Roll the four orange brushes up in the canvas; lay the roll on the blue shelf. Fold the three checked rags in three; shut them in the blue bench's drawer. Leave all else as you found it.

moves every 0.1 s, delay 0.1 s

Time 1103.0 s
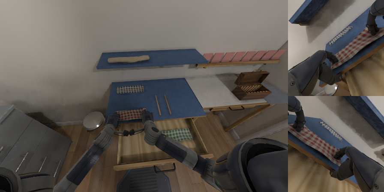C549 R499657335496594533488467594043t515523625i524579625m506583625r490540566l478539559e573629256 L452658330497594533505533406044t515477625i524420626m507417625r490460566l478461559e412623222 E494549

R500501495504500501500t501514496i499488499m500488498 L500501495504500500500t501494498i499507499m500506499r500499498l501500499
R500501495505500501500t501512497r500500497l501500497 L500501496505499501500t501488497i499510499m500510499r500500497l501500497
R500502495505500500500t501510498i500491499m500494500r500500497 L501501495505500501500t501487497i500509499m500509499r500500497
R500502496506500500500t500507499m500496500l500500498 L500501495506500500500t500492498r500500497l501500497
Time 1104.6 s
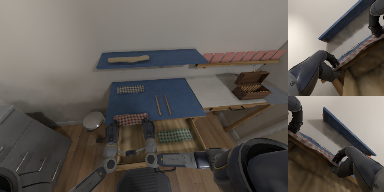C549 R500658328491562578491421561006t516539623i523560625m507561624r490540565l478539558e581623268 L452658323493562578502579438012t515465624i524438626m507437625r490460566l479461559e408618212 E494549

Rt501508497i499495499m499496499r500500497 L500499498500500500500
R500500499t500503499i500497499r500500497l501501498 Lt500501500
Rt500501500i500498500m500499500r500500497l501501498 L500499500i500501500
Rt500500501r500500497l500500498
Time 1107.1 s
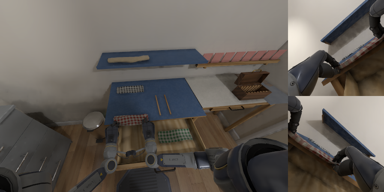C549 R499657328492560579491420560000t516543622i523557624m506558624r490543556l478542551e581623268 L452656324493557582503582443000t515461626i525448626m507446627r491460558l479460552e408618214 E494549

Lr499499499l500499499
hold
R501498500 L500501499r500498499
R501495499 L501497498498500500500
R500492497t501508497 L501493497496500500500
R500489496499500500500 L500489497496500500500
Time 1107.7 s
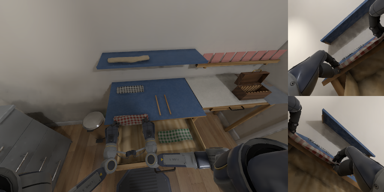C549 R500655328492561579491420560000t516543622i523557624m506557624r490543556l478542551e582623268 L452655323493559581502581441000t515460626i525448626m507447627r490457556l478459551e408617212 E494549

R501486497498500500500e505495507 L500486497497500500500
R501485498498500500500m500496499e505494510 L500485497497500500500
R500486499498500500500e504496508 L500486499497500500500
R500489499498500500500 L500488499
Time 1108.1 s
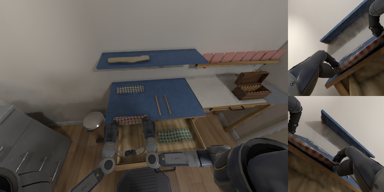C549 R500649327491563577491422562000t516543622i523557624m506557624r490543556l478542551e583621271 L452650322493563577503578437000t515460626i525448626m507447627r490457556l478459551e407616209 E494549

R500492499m500496498 L500491499499500500500
Ri499494498 L501495499
R501498499500500500500
Rt501509497
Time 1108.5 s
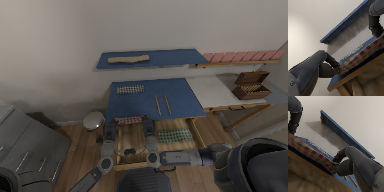C549 R500647327492564576491423563000t516543622i523557624m506557624r490543556l478542551e584620272 L453647322493564576502576436000t515460626i525448626m507447627r490457556l478459551e407615208 E494549

R500500499
hold
Rm499495498
hold
R500500499
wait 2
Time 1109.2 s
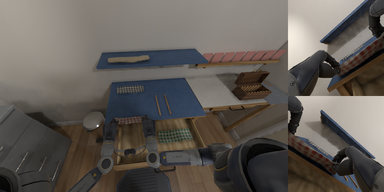C549 R500647327492564576490423563000t516544622i523557625m505556624r490543556l478542551e584620272 L453647322493564576503577436000t515460626i525448626m507447627r490457556l478459551e407615208 E494549

hold
B496495500
B487485500
R502499497500500500500 B477474501
B471468501
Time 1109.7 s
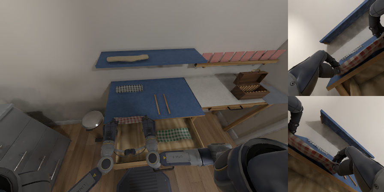C549 R501647326492565576490424564000t516544622i523557625m505556624r490543556l478542551e586620270 L454647322494565576503576435000t515460626i525448626m507447627r490457556l478459551e409615206 E494549

B471468501
B478475501
B489487501
hold
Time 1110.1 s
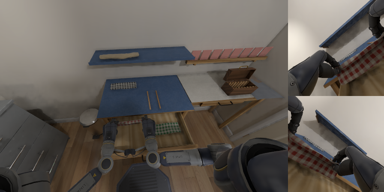C549 R498646328491564576491423563000t516544622i523557625m505556624r490543556l478542551e581620274 L452646323493564577502577436000t515460626i525448626m507447627r490457556l478459551e404615210 E494549

hold
hold
hold
hold
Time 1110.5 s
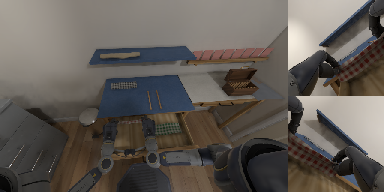C549 R500647327492564576490424564000t516544622i523557625m505556624r490543556l478542551e584620271 L453647322493564576503576436000t515460626i525448626m507447627r490457556l478459551e408615208 E494549

hold
hold
hold
hold
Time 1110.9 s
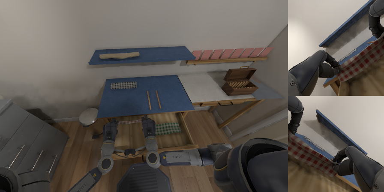C549 R499647327492564576490424564000t516544622i523557625m505556624r490543556l478542551e584620271 L453647322493564576503576436000t515460626i525448626m507447627r490457556l478459551e408615208 E494549

hold
hold
R500500500 L500500499
R500501501 L499501500
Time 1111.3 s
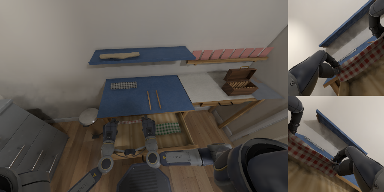C549 R499647327492564576490424564000t516544622i523557625m505556624r490543556l478542551e584620272 L452647322493564576503577436000t515460626i525448626m507447627r490457556l478459551e407615208 E494549

R499503501499500500500 L499503502499500500500
R499504503498500500500 L498504504
R499505505498500500500 L497506504498500500500
R498507505498500500500 L498507505497500499500
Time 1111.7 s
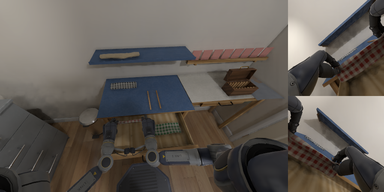C549 R499649329492566574490425566000t516544622i523557625m505556624r490543556l478542551e583621271 L452649324493566575502575434000t515460626i525448626m507447627r490457556l478459551e408616208 E494549

R499509506497500500500 L498508507497500499500
R499510508497500500500 L499510507497500500500
R499510508497500500500 L499511507497500500500
R499511508497500500500 L499510508498500500500
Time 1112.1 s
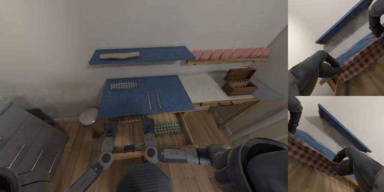C549 R498654332492570571490428569000t516544622i523557625m505556624r490543556l478542551e582622271 L451654328494569572503572431000t515460626i525448626m507447627r490457556l478459551e411618210 E494549

R500511507498500500500 L500511507497500500500
R500512505498500499500 L499512506497500500500
R500512504497500499500 L499512504497500500500
R500512502497500500500 L500512502497500500500
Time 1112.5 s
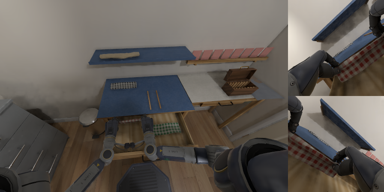C549 R498659335493572569490431571000t516544622i523557625m505556624r490543556l478542551e581622270 L451659330494572569503569428000t515460626i525448626m507447627r490457556l478459551e413620212 E494549

R501512500496500500500 L500513500497500499500
R501512498495500500500 L500512498496500499500
R501510495495500500500 L500510495495500500500
R501509492495500499500 L501509492494500500500
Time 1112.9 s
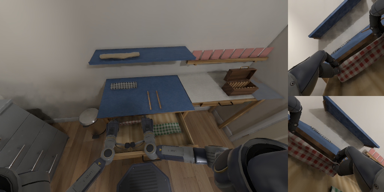C549 R498665334493577563490436577000t516544622i523557625m505556624r490543556l478542551e580623270 L451665330495577564504564423000t515460626i525448626m507447627r490457556l478459551e415621212 E494549

R501508491494500499500 L501508491493500499500
R501508491493500499500 L501508491493500499500
R501507491492500499500 L501508491493500500500
R501507492492500499500 L501507492493500500500
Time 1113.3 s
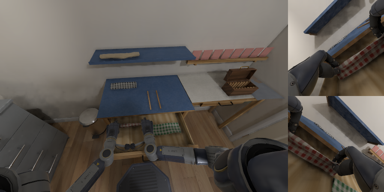C549 R498669330494584555489445583000t516544622i523557625m505556624r490543556l478542551e581623269 L451669326495583555504555417000t515460626i525448626m507447627r490457556l478459551e415621211 E494549

R501508492493500499500 L500507492492500499500
R501508492493500500500 L500508492492500499500
R501508491493500500500 L501508492493500499500
R501508492493500499500 L501508492494500500500
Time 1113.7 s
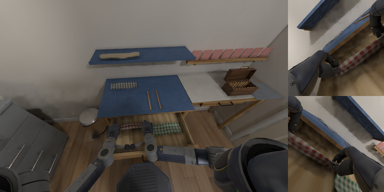C549 R499673327495589545488455588000t516544622i523557625m505556624r490543556l478542551e581623269 L451673322497589545505545411000t515460626i525448626m507447627r490457556l478459551e414620211 E494549

R501508493494500499500e500501495 L501508492495500500500
R501507494496500500500 L501507493496500500500
R501506495497500500500 L501506495497500500500
R501505496 L500505496497500500500
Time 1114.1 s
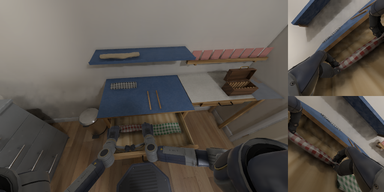C549 R499676324495592539488461591000t516544622i523557625m505556624r490543556l478542551e581623268 L452676320497592540505540408000t515460626i525448626m507447627r490457556l478459551e413620211 E494549

R500504497499500500500 L500504497
R500502498499500500500 L500502498
Lt501484495i497509497m499508496
Lt501485495
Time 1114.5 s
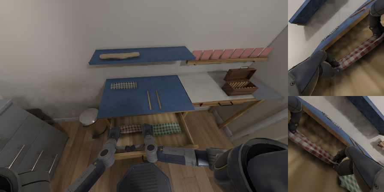C549 R499678323495593537488462592000t516544622i523557625m505556624r490543556l478542551e581623267 L452678319497593538505538408000t515460626i525448626m507447627r490457556l478459551e413620211 E494549

L500500499500500499500t501484495
Lt501482494i497510497m499509496
Lt501480493i497511496m499510495
R500499499499500500500i499494498 L499500499499500500500
R499499497496500499500t500502499i500499500m501500500r500499502l500499501 L500500498496500500500t501488496i499503499m499503497r500501502l500500501
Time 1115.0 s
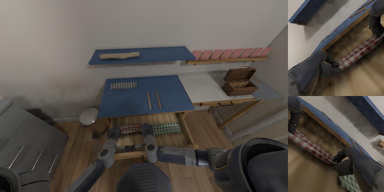C549 R499678323495593537488463592000t516544622i523557625m505556624r490543556l478542551e581623267 L452678319497593537505537407000t515461626i525449626m507447627r490457556l478459551e413620211 E494549

R499499496492500499500t499489501i500507500m501508501r500498506l501499503 L501499497492500499500t500504498i500491500m499491498r500501504l500501503
R499498496489500499500t499481502i500512501m501513502l501498507 L501498496489500498500t500515499i500482500m499485499r500503507l500501505
R500498497488500499500t499481502i500512501m500513501l501498506 L501498496488500498500t500517499i500482499m499483500r500502507l500502504
R500499495488500499500m500507501r500500502 L501499495488500499500i499487499m500490500l500501504
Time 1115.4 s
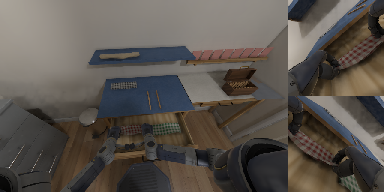C549 R499678322497596527488473596014t515534623i523564625m506563625r490541561l479540555e581624267 L452678317498596527506527404009t515465625i525442626m507439625r490459560l478460554e411620214 E494549

R500499493488500499500r500500502l500500502 L501499494488500499500t500505500m500496500l500501504
R501499491490500499500t500499500r500500502l500500502 L501499492490500498500t500501500i499499500r500500502l500500504e495501509
R501498490492500499500r500500502 L501499490492500498500l500500505
R501499490495500499500r500500502 L501499489494500499500
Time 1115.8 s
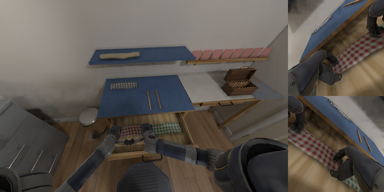C549 R499677318498600508488492599032t515523624i523571626m506571626r490541564l478539559e579624266 L453677314500600508506508400033t515477625i524429625m506429625r490460566l479461560e408621219 E494549

R501498490497499500500 L501499490497500500500l501500502
R501495493 L500496493
R501491496 L500491495
R501485499 L500484499
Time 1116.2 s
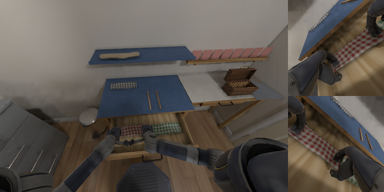C549 R499676314498600504487496599032t515523624i523571626m506570626r490541565l479539560e581624266 L453676310500600504506504400032t515477624i523430625m506429625r490460567l479461563e407619218 E494549

R500479503502501500500 L500479503502500500500l500500499
R499474506503500500500 L501474507503500500500l500500498e500501503
R499472509502500500500 L500471509503500500500e502503506
R499470512503500500500 L500469512503500500500l500500498e507506507
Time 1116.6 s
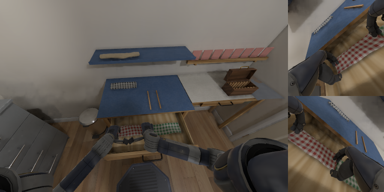C549 R499667316498600506487494599032t515523624i523571626m506570626r490541565l479539560e580624266 L453668312500600506506506400032t515477624i523430625m506429625r490460566l479461562e407620218 E494549

R499469514504500500500 L499469515504500500500e511508508
R499472514504500500500 L499472514503500500500e512508508
R499478513503500501500e489505497 L498478512503500501500e513509509
R499488507e492504497 L500487507e509506506
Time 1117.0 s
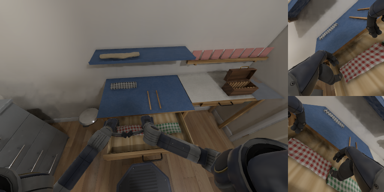C549 R499653323498599511487489599032t515523624i523571626m506570626r490541565l479539560e575627265 L452653319500599511506511401032t515477624i523430625m506429625r490460566l479461560e413624222 E494549

R500496501501500500500 L500496502e503502502
hold
L500500499
R500499500t500496500i500503500m500504500 Lt500504500i500496500m500496500
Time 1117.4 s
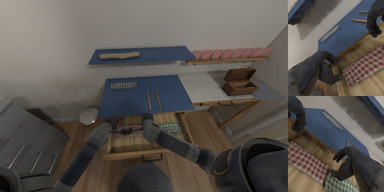C549 R499651324498599512487488598032t515523624i523571626m506570626r490541565l479539560e574627265 L452651320500599512506512401032t515477624i523430625m506429625r490460566l479461560e413624223 E494549

R501497502t500491500i500509500m500509500 L501497502t500509500i500491500m500491500
R502494504499500500500 L501493505499500500500
R503489510498500500500 L502488510498500500500
R503486515498500500500 L503485515498500500500m500499500
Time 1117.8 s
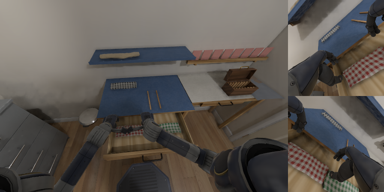C549 R499649326498599511487489599048t515516624i523579626m506579626r490541565l479539560e572627266 L452649322499599511506511401048t515485625i523422625m506421625r490460566l479461560e419627226 E494549

R503487518498500499500 L503487519498500500500
R503490521498500499500 L502490521498500500500
R503493523498500500500 L502493521498500500500
R502495527 L502497525498500500500
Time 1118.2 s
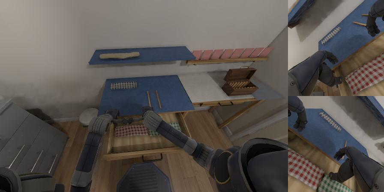C549 R500644335499600507487493599050t515515624i523580626m506579626r490541565l479539560e570625274 L453644331500600508506508400050t515486624i523421625m506421625r490460566l479461560e447633235 E494549

R501497532498500500500 L501498532498500500500e570489538
R501498535 L501497536498500500500
R501498536498500500500e501484528 L500497537498500500500
R501498536498500500500e500483527 L500497536498500500500
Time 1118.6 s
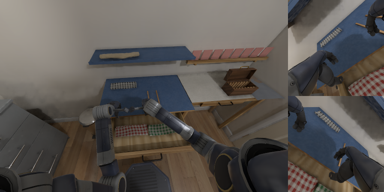C549 R501643350499600504487496599050t515515624i523580626m506579626r490541565l479539560e569619287 L454644345501600503506503400050t515486624i523421625m506421625r490460566l479461560e472626253 E494549

R501497536498500500500e497483525 L501497536
R501497535498500500500e495483523 L501498536499500500500
R501498535498500500500e494483522 L501498535498500500500
R501498535498500500500e493483521 L501498536498499500500
